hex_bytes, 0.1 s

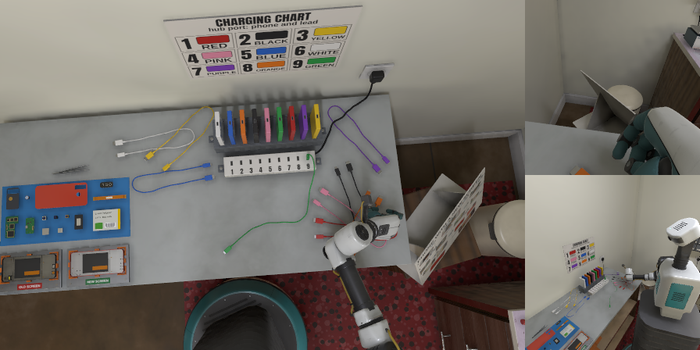R 351 1226 101, 10 88 47, 99 -3 -16, 11, tips 18 28 106, 18 65 107, 7 43 74, -10 40 66, -22 39 59. Base. Camera 2091, -1 99 17, 100 1 0

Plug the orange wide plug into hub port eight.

7FE803805800800800E25800800800800800800800800800800800800800800800800800800
